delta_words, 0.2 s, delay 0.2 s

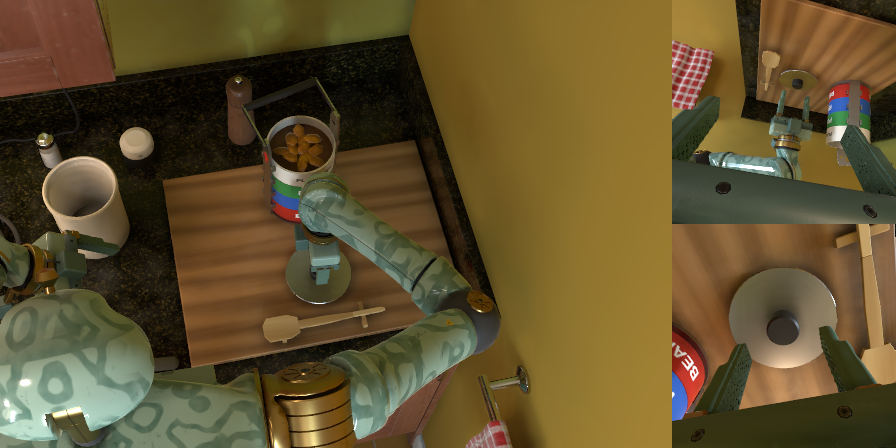R 46 1412 673, 0 100 0, 13 0 -99, 62. L -265 1233 539, 69 70 16, -22 -1 97, 110. Base. Camera 1489, 5 88 47, 100 -5 0

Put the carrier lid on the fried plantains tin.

R right 1 down 21 away 1 L right 0 B500500500
